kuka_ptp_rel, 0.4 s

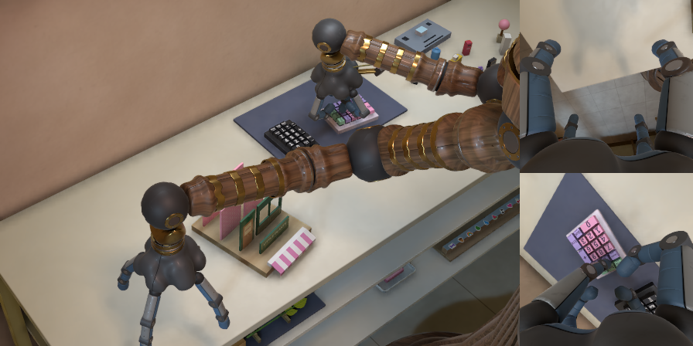R joints 75 19 -77 95 4 -107 -62, 539 -438 64, -13 -25 -96, 44 85 -29, 15, tips 0 0 179, 34 0 132, 0 34 132, -34 0 132. L joints -42 45 87 98 -45 -98 39, 629 359 158, 0 0 -100, 0 -100 0, 195, tips 0 110 179, 110 0 179, 0 -110 179, -110 0 179. Torso joints 531. Base. Camera 151 1156 1469, 25 -65 -72, -92 -39 3

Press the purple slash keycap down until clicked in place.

R: PTP_REL {A1 -0.52, A2 -0.37, A3 0.09, A4 -3.76, A5 -0.33, A6 3.51, A7 0.07}
R: GRIP(13.5)
R: SET_thumb({thumb_x 0.0, thumb_y 2.7, thumb_z -1.3})
L: PTP_REL {A1 0.32, A2 0.15, A3 -0.30, A4 -0.69, A5 -0.28, A6 0.20, A7 0.34}
SET_base({forward -0.3, left 0.0, turn_left -0.05})
